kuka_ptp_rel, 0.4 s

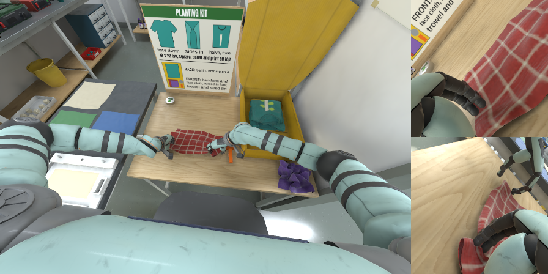R joints 48 30 -70 84 88 -51 -23, 399 -6 803, 0 -1 -100, 4 100 -1, 43, tips 13 11 105, 17 66 105, 4 67 105. L joints 50 62 -92 113 25 -62 112, 398 228 808, -1 0 -100, -100 9 1, 44, tips 13 -11 104, 18 -68 105, 3 -68 106. Torso joints 327. Base. Head 7 55. Camera 89 9 1442, 52 7 -85, 12 -99 -1

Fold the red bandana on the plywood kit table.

R: PTP_REL {A1 1.76, A2 1.19, A3 0.32, A4 2.70, A5 0.55, A6 -1.68, A7 3.16}
R: GRIP(43.8)
R: SET_index({index_x 1.0, index_y 1.6, index_z -0.1})
R: SET_middle({middle_x -0.3, middle_y 1.6, middle_z 0.1})
L: PTP_REL {A1 1.49, A2 1.72, A3 0.73, A4 2.88, A5 2.90, A6 -1.59, A7 -0.75}
L: GRIP(44.1)
